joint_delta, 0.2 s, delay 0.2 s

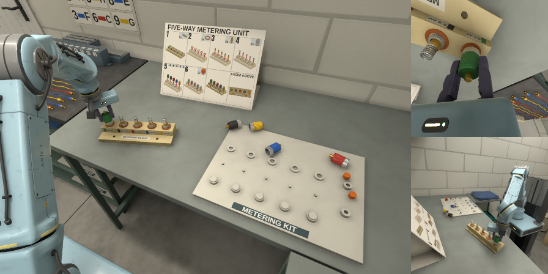R joints -30 40 7 85 -23 64 -32, 538 324 77, 1 0 -100, -80 60 0, 29. Torso joints 445. Base. Camera 118 -313 599, 63 33 -70, 42 -91 -5

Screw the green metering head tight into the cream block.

R423516370468600516935492 B500500500
